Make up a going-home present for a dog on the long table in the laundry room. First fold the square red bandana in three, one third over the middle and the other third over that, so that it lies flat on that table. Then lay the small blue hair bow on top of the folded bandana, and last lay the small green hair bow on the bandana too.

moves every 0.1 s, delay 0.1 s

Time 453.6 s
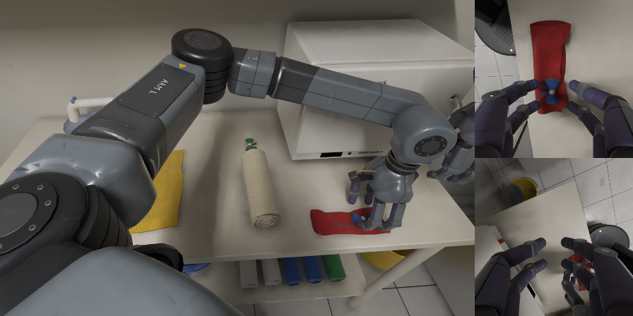C547 R626612348500600500472500404026t522478676i522522676m478523676r478477676e626549239 L585638335498600498501502600051t522536676i522465676m478465676r478535676e485553359 E541547

L479473506500506500500
L474484507500512500500
L466489509500516500500e464493505
L457491511500517500500e455494504
L452492512500517500500e452496501
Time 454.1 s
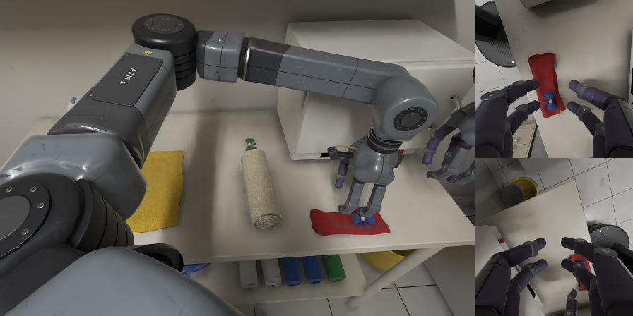C547 R626612348500600500472500404026t522478676i522522676m478523676r478477676e626549239 L570627339499600499521501598052t522536676i522465676m478464676r478536676e470548362 E541547

L452492512500516501500
L452492512500516501500
L453491512500517500500
L454492513500517500500
L455493514500517501500
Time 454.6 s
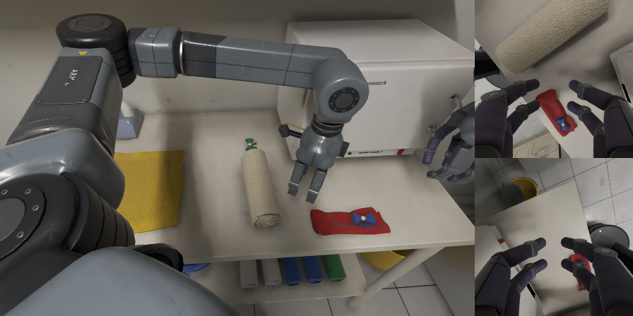C547 R626612348500600500472500404026t522478676i522522676m478523676r478477676e626549239 L544622346501600500551500586052t522536676i522465676m478464676r478536676e441547361 E541547

L461494519500517501500
L468496525500516501500
L476498532500516501500
L482500537500517501500
L486501539500517500500
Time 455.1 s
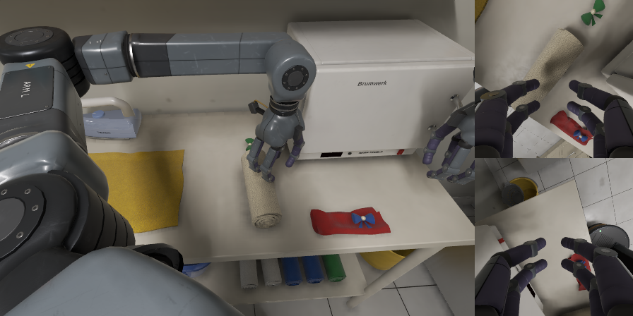C546 R626612348500600500472500404026t522478676i522522676m478523676r478477676e626549239 L526619358500600500574500568052t522536676i522465676m478464676r478536676e420549353 E541547

L487501540501516500500
Re499500500 L487500541501516500500e497497498
L487500541501517500500
L488500540501517500500
L488502539500516501500
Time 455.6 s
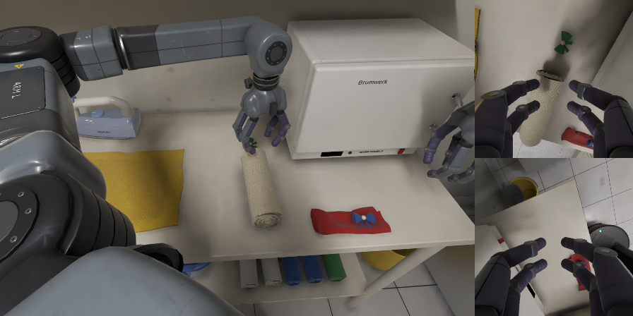C547 R626611348500600500472500404026t522478676i522522676m478523676r478477676e626548239 L519619380500600500592500540052t522536676i522465676m478464676r478536676e417549351 E541547

L490504536500515500500
L492506532501515500500
L494510528501513500500
L496514524501511500500
L497514520501509500500
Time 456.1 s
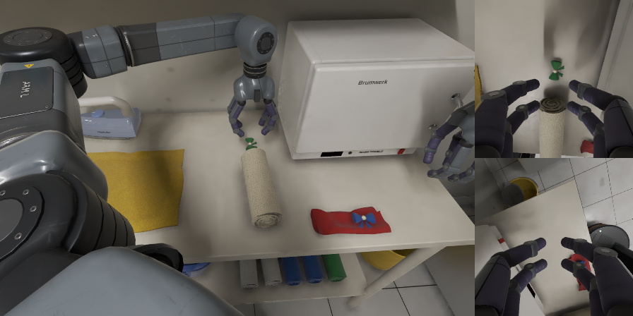C547 R626611348500600500472500404026t522478676i522522676m478523676r478477676e626548239 L514622400500600499599500512052t522536676i522465676m478464676r478536676e420550352 E541547

L499511516501507500500
L500507509501504500500
hold
hold
hold
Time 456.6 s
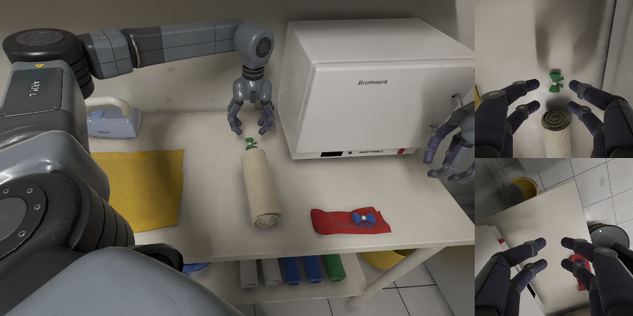C547 R626611348500600500472500404026t522478676i522522676m478523676r478477676e626548239 L513628407500600500600500501052t522536676i522465676m478464676r478536676e422550354 E541547

hold
hold
L500511499
L501522499500501500500
L501527499
L501526499
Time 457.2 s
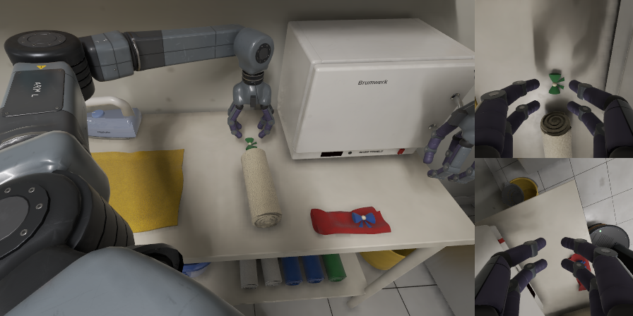C546 R626611348500600500472500404026t522478676i522522676m478523676r478477676e626548239 L513631407500600500600500501052t522536676i522465676m478464676r478536676e423551354 E541547

L500523499
L500519499e502501501
L500515499e502500501
L500511500e502501501
L500506500
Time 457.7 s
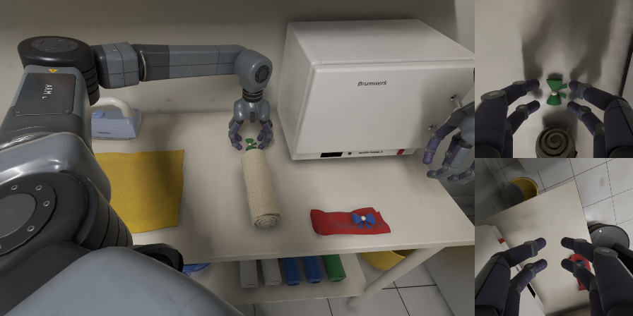C547 R626612348500600500472500404026t522478676i522522676m478523676r478477676e626549239 L513645406499600500600501500052t522536676i522465676m478464676r478536676e424554355 E541547

L500501500
hold
L500501500500501500500
hold
hold
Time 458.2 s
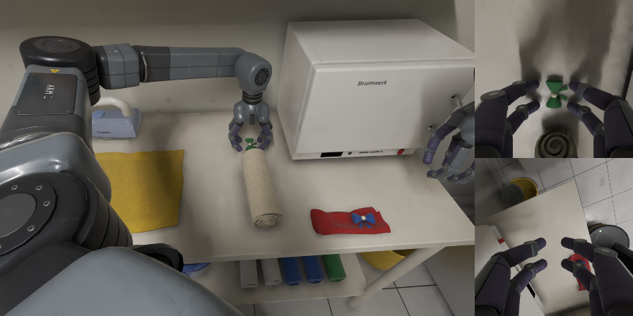C546 R626612348500600500472500404026t522478676i522522676m478523676r478477676e626549239 L513646407500600500600500500052t522536676i522464676m478464676r478535676e425554355 E541547

Lt500496500i500504500m500504500r500496500
Lt500488500i500512500m500512500r500488500
Lt500488500i500512500m500512500
Lt500489500i500512500m500512500r500488500
Lt500497499i500504499m500504499r500496499
Lt500495498i500509497m500507497r500493497
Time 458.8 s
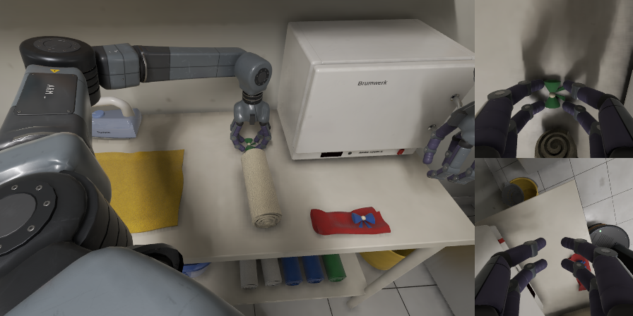C546 R626612348500600500472500404026t522478676i522522676m478523676r478477676e626549239 L513646407500600500600500500032t522524676i522474677m478475676r478526676e425554355 E541547

Lt500493496i500513495m500511495r500489495
Lt500493497i500511496r500490496
Lm500509497r500491497
Lm500508498
Li500508498
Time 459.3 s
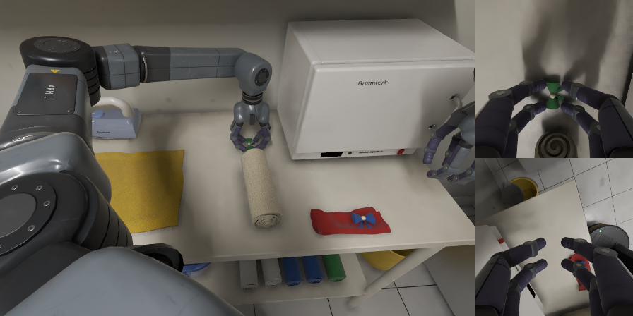C547 R626612348500600500472500404026t522478676i522522676m478523676r478477676e626548239 L513646406500600500600500500025t522522675i522477675m478478674r478523674e425554355 E541547

L500498500
L500489500
L500478500m500506498
L500466499i500506498
L500459497500499500500
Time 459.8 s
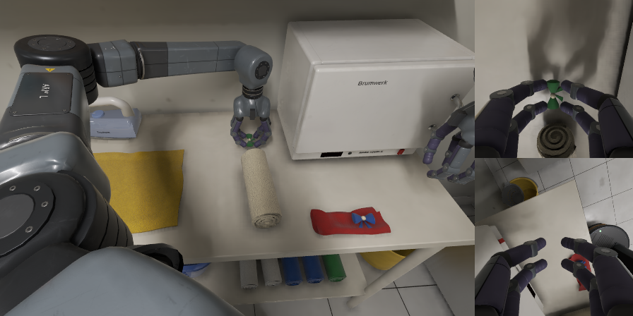C547 R626612348500600500472500404026t522478676i522522676m478523676r478477676e626548239 L513640406500600500600500500023t522521674i522479674m478479674r478522674e424553354 E541547

L501457489500495500500
L503460479499491500500
L505470471499488500500
L507481467500486501500
L509491468500484501500
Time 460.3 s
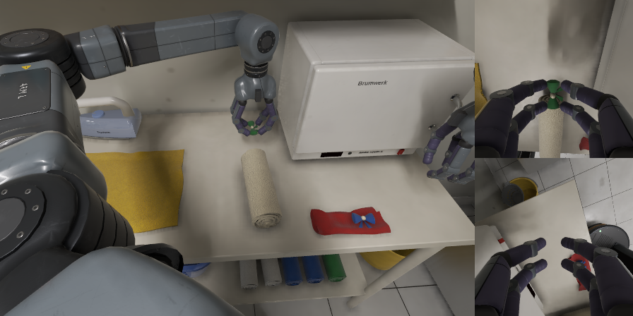C547 R626612348500600500472500404026t522478676i522522676m478523676r478477676e626549239 L515620396500600500599500515023t522521674i522479674m478479674r478522674e419550352 E541547

L510497470499483500500
L510500470499482500500e499496499
L510500469499482500500
L511499467499483500500
L511500467499483500500
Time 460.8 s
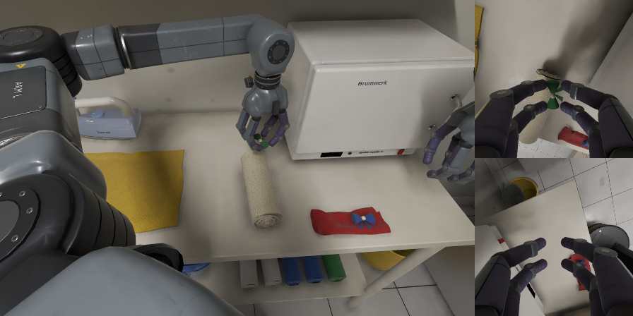C547 R626612348500600500472500404026t522478676i522522676m478523676r478477676e626548239 L520618380500600500590500544023t522521674i522479674m478479674r478522674e418549351 E541547

L511500468500483500500
L511500468500483500500
L511500468499482500500
L511500468499482500500
L513501471499483500500
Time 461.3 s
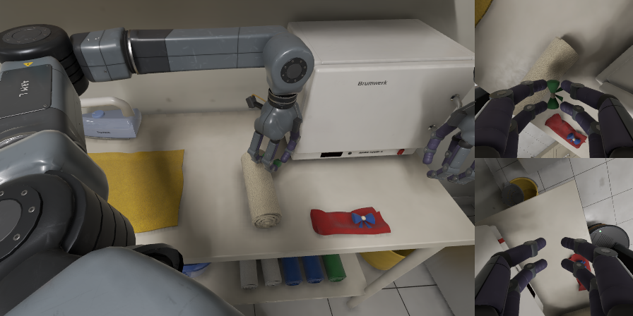C547 R626612348500600500472500404026t522478676i522522676m478523676r478477676e626549239 L526618361500600500567500574023t522521674i522479674m478479674r478522674e420549353 E541547

L516502473500483500500
L524504473500483500500e526495511
L532506473499483500500e535492513
L537508476499482500500e539496514
L539508479500482500500e544498512
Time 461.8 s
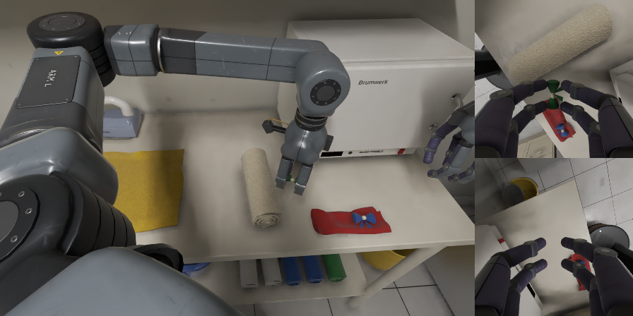C547 R626611348500600500472500404026t522478676i522522676m478523676r478477676e626548239 L539620345499600500539500592023t522521674i522479674m478479674r478522674e433545358 E541547

L539509480500483499500
L537509481500484499500
L534507483500485499500
L530506486500487499500
L524505488500490499500
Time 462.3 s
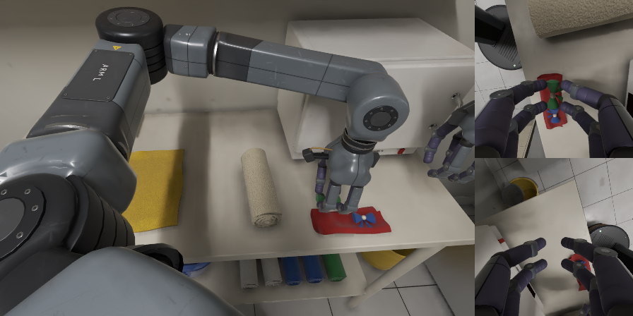C547 R626611348500600500472500404026t522478676i522522676m478523676r478477676e626548239 L560624335499600500509500600023t522521674i522479674m478479674r478522674e457545363 E541547

L518504490500492499500
L510502495
hold
L499500500
hold
